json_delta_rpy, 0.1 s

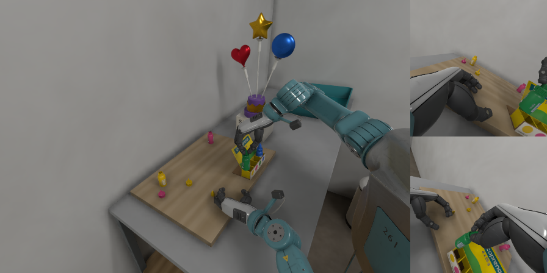R 429 -344 154, 10 -4 -99, 98 -17 10, 2, tips 17 38 124, 24 57 125, 7 54 125. L 489 -265 46, -13 -94 -33, -99 14 0, 52, tips 15 -14 124, 21 -80 125, 4 -80 125. Base. Camera 575 215 555, -2 -86 -51, -100 6 -7

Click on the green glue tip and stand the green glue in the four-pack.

{"right": {"position": {"x": -7.2, "y": -9.2, "z": 3.4}, "rotation": {"roll": 0.3, "pitch": 0.1, "yaw": 9.8}, "grip": 0.00}}
